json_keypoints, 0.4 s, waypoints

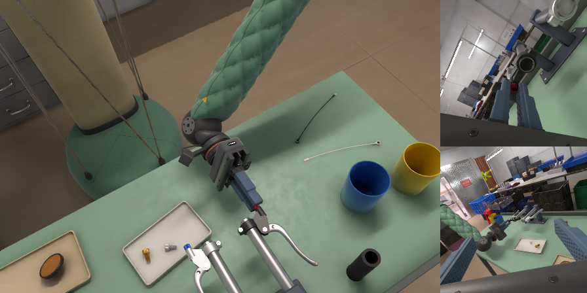R 520 -295 326, 72 69 -7, 68 -72 -18, 110. L 825 165 110, 100 0 0, 0 -32 -95, 11. Camera 1054 3 777, -48 22 -85, 51 86 -6
{"right": {"points": [433.5, -378.3, 334.4, 475.6, -248.5, 337.5, 563.4, -341.6, 314.5]}, "left": {"points": [704.8, 165.6, 109.4, 824.8, 160.3, 95.0, 824.8, 170.2, 124.3]}}

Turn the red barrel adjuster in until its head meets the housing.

{"right": {"points": [433.6, -378.2, 334.6, 475.6, -248.5, 337.5, 563.5, -341.5, 314.7]}, "left": {"points": [705.9, 164.3, 110.0, 825.8, 156.8, 87.5, 826.0, 171.1, 131.2]}}
